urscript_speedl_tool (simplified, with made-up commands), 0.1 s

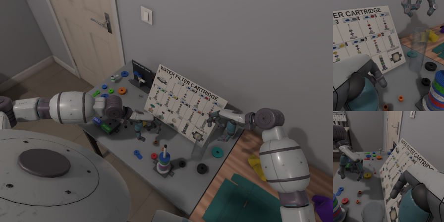R 257 818 488, -40 89 -20, -45 0 89, 38, tips 22 18 143, 22 98 144, 9 54 93. L -41 945 533, 26 88 -39, -84 0 -55, 40, tips 21 -17 145, 22 -99 146, 9 -55 92. Base. Camera 1063, 4 81 59, 100 -4 0

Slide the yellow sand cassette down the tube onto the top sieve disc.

right: speedl(in_tool([0.000, 0.000, 0.000, 0.00, 0.00, 0.00]), a=5)
right: rq_move(175)
right: set_thumb([0.000, 0.000, 0.000])
right: set_index([0.000, 0.000, 0.000])
right: set_middle([0.000, 0.000, 0.000])
left: speedl(in_tool([-0.233, -0.023, -0.035, 0.04, 0.03, -0.09]), a=5)
left: rq_move(170)
left: set_thumb([0.000, 0.000, 0.000])
left: set_index([0.000, 0.000, 0.000])
left: set_middle([0.000, 0.000, 0.000])
set_base([0.000, 0.000, 0.00])
